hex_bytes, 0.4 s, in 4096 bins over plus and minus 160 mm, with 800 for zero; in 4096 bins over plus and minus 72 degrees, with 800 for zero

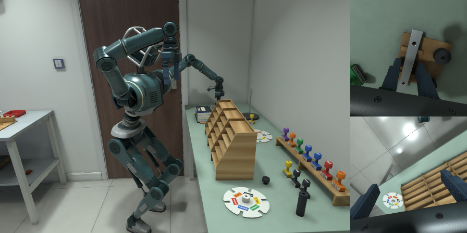R -21 179 1005, 0 100 0, 35 0 94, 110. L 348 561 1846, 1 100 -1, 36 0 93, 28. Base. Camera 594, -1 33 94, 100 4 0

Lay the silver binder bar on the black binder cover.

8008008008008008000008047F88298008017F1FFF800800800
